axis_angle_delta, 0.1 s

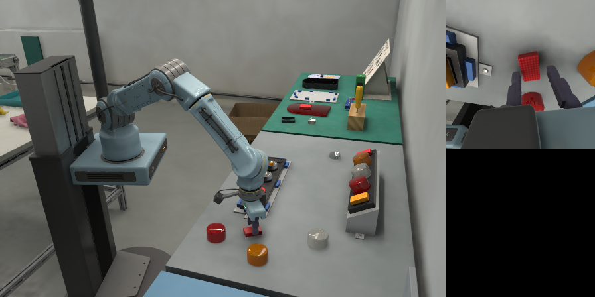R 561 -359 32, 0 0 -100, 30 -95 0, 40. Base. Camera 595 -1314 719, -10 90 -42, 100 9 -4

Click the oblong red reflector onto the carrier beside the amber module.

position: 0.0 0.1 -1.1
base: 0.0 0.0 0.0
